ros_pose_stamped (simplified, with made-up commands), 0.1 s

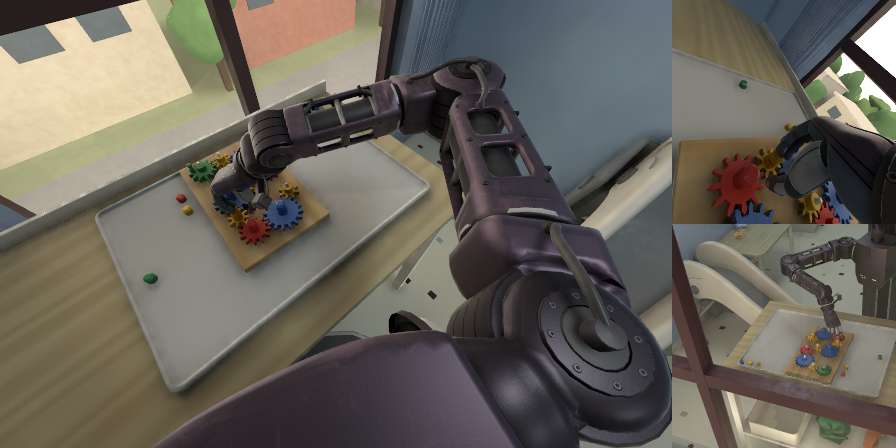R 451 28 83, 3 4 -100, 53 85 5, 27, tips 12 19 105, 20 59 104, 5 58 104, -8 33 55, -18 33 50. Base. Camera 109 -30 496, 47 -21 -85, -41 -91 0
pose: {position: {x: 0.4509, y: 0.0276, z: 0.0834}, orientation: {x: 0.273, y: 0.962, z: 0.022, w: 0.011}}
gripper: {position: 0.0273}
thumb: {thumb_x: 0.0125, thumb_y: 0.0186, thumb_z: 0.1045}
index: {index_x: 0.0198, index_y: 0.0586, index_z: 0.1041}
middle: {middle_x: 0.0051, middle_y: 0.0584, middle_z: 0.1037}
ring: {ring_x: -0.0083, ring_y: 0.0333, ring_z: 0.0552}
little: {little_x: -0.0182, little_y: 0.0331, little_z: 0.0496}
base: {forward: 0.0000, left: 0.0000, turn_left: 0.000}

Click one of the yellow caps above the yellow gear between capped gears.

pose: {position: {x: 0.4504, y: 0.0264, z: 0.0774}, orientation: {x: 0.274, y: 0.962, z: 0.002, w: 0.002}}
gripper: {position: 0.0293}
thumb: {thumb_x: 0.0126, thumb_y: 0.0190, thumb_z: 0.1046}
index: {index_x: 0.0198, index_y: 0.0607, index_z: 0.1061}
middle: {middle_x: 0.0060, middle_y: 0.0608, middle_z: 0.1065}
ring: {ring_x: -0.0083, ring_y: 0.0333, ring_z: 0.0557}
little: {little_x: -0.0180, little_y: 0.0331, little_z: 0.0496}
